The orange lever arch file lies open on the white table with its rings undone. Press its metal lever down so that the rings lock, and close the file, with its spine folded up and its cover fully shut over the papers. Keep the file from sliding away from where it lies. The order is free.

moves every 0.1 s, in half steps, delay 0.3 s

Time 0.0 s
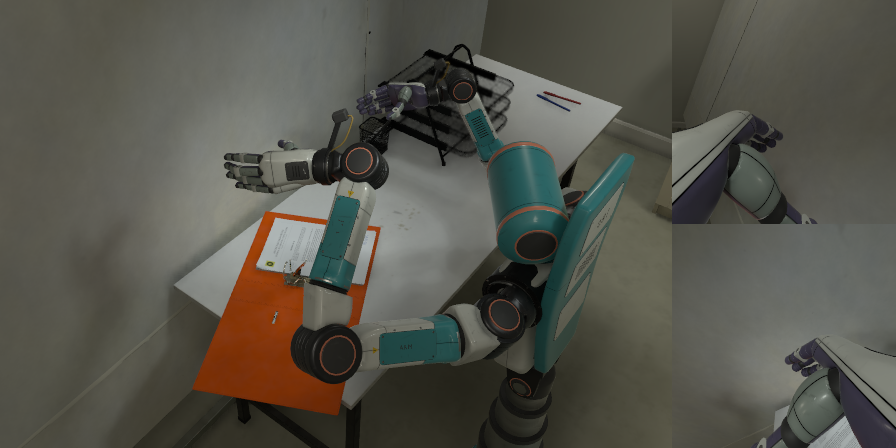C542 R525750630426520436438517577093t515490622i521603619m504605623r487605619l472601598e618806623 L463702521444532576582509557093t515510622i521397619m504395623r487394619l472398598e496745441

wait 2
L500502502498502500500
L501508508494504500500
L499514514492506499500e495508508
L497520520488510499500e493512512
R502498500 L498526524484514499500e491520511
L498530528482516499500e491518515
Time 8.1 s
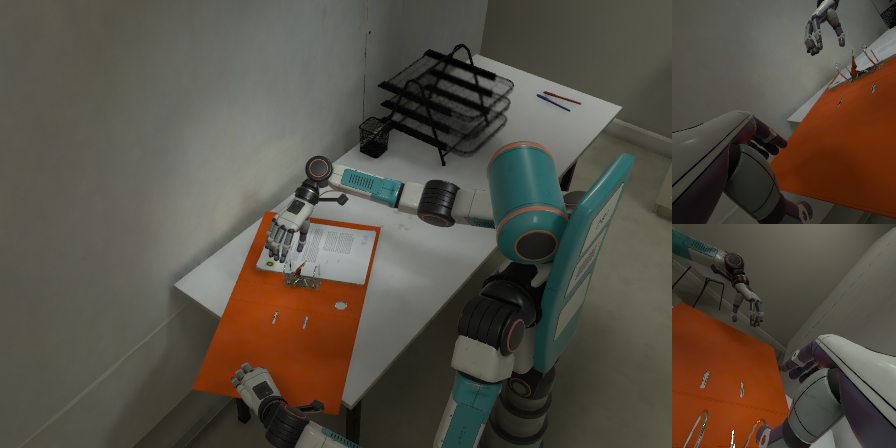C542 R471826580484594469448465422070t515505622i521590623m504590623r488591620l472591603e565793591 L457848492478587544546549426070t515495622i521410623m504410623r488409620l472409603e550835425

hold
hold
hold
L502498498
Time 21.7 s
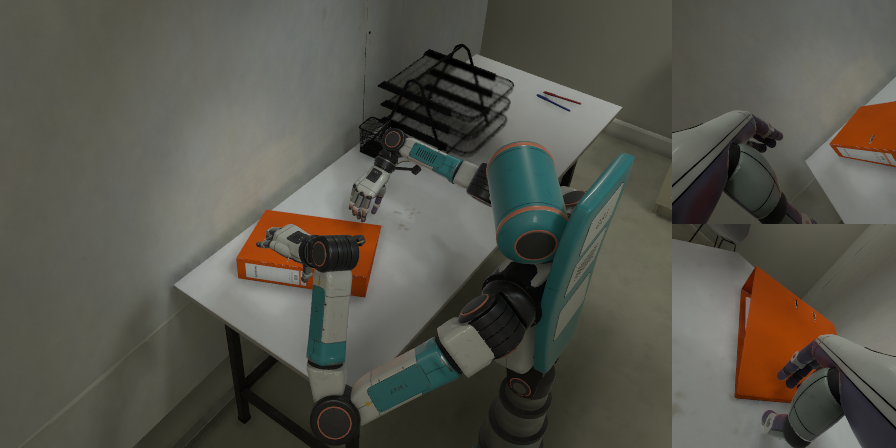C542 R525848646486598487436481426043t516518622i521578623m504576623r487577619l472578607e604802620 L475779529477594525563534430093t515510622i521397619m504395623r487394620l472398598e501808451

R521422517491524509500t500491500i500508499m500509500r500509500l500508497
R525432520487526515500i500504499r500505500
R527440520485524517500
R519464511489514513500
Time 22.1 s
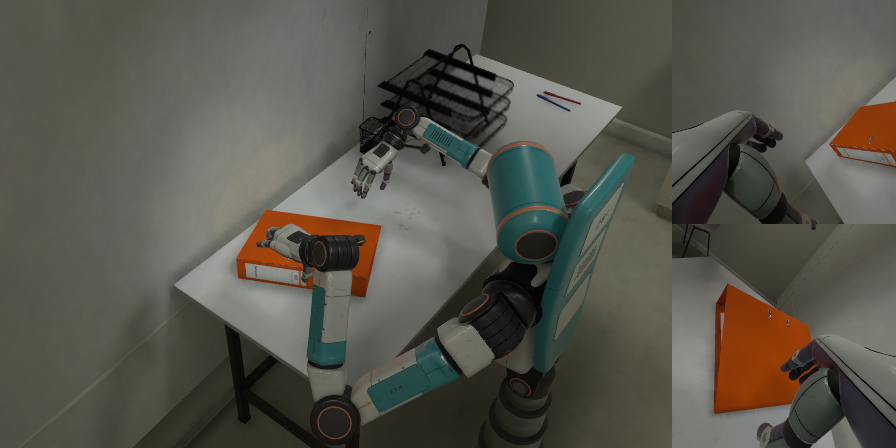C542 R528828650483598488425479437070t515506622i521591622m504590623r487590620l472589604e614799625 L475779529477594525563534430093t515510622i521397619m504395623r487394620l472398598e501808451

R506488504
hold
R500498498500500500500 L502498498
hold
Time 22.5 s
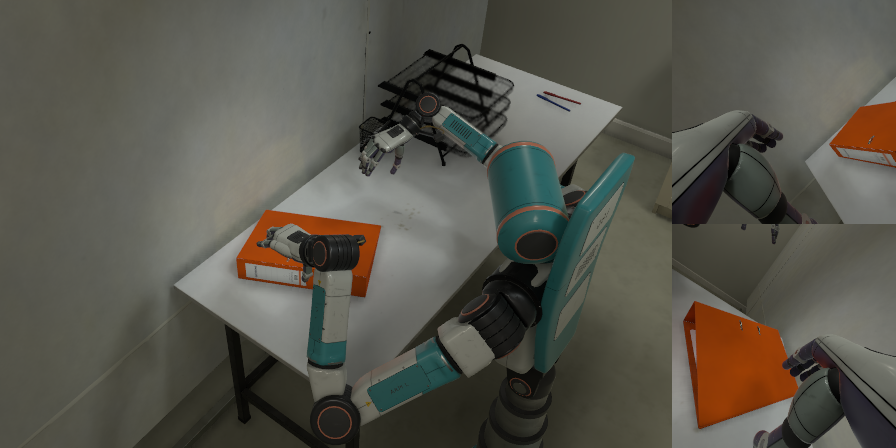C542 R533816654471594483419467452080t515500622i521595622m504595623r487595620l472594602e624800627 L475779530477594525563534430093t515510622i521397619m504395623r487394620l472398598e501808451

hold
R502500500
hold
R502500500
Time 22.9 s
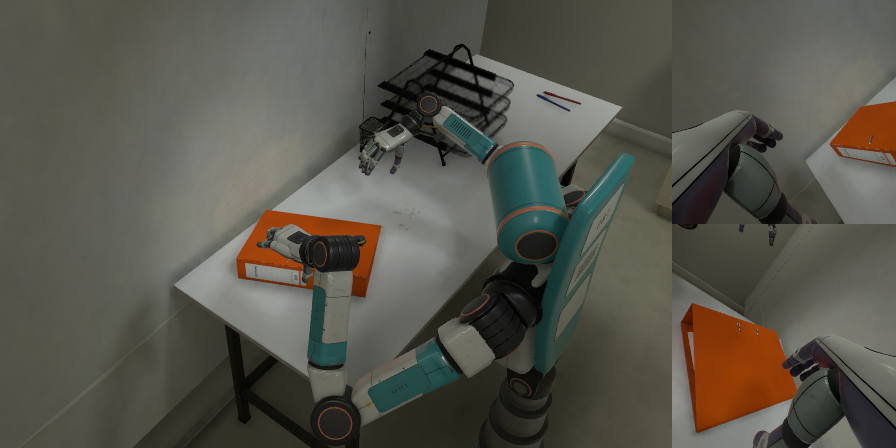C542 R532816653471594483419466452080t515500622i521595622m504595623r487595620l472594602e623800626 L475779529477594525563534430093t515510622i521397619m504395623r487394620l472398598e501808451

hold
hold
hold
hold
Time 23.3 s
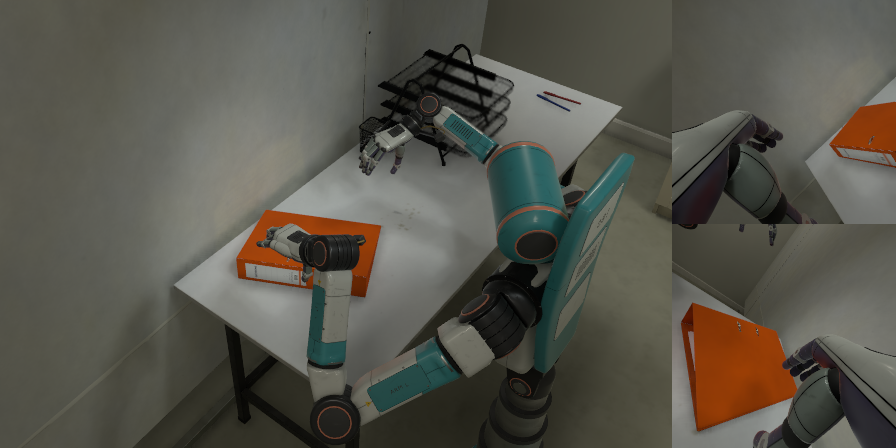C542 R533816653471594483419466452080t515500622i521595622m504595623r487595620l472594602e624800626 L475779530477594525563534430093t515510622i521397619m504395623r487394620l472398598e501808451

hold
hold
hold
hold
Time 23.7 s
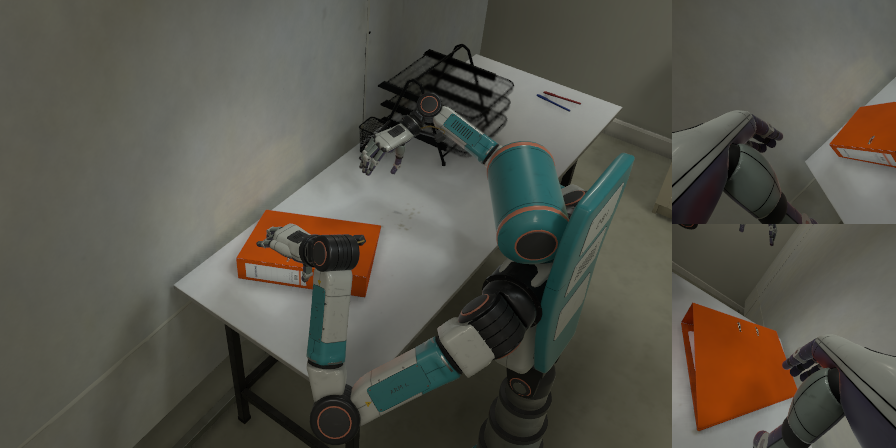C542 R533816653471594483419466452080t515500622i521595622m504595623r487595620l472594602e624800626 L475779530477594525563534430093t515510622i521397619m504395623r487394620l472398598e501808451

hold
hold
hold
hold
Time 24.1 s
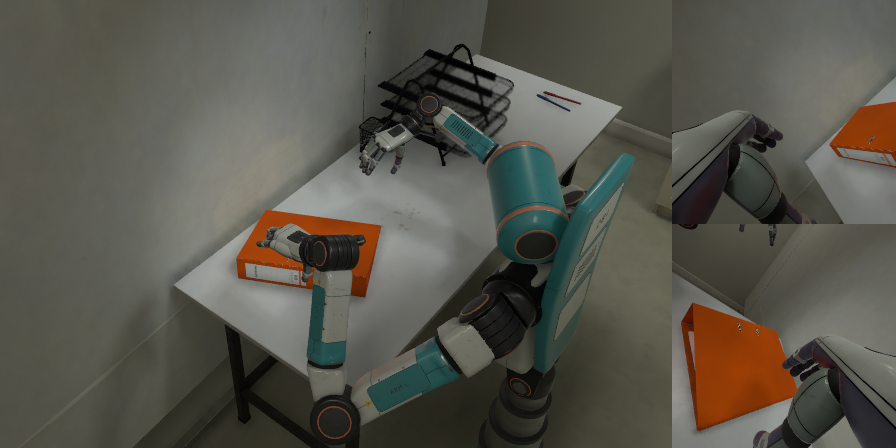C542 R533816653471594483419466452080t515500622i521595622m504595623r487595620l472594602e624800627 L475779530477594525563534430093t515510622i521397619m504395623r487394620l472398598e501808451

done
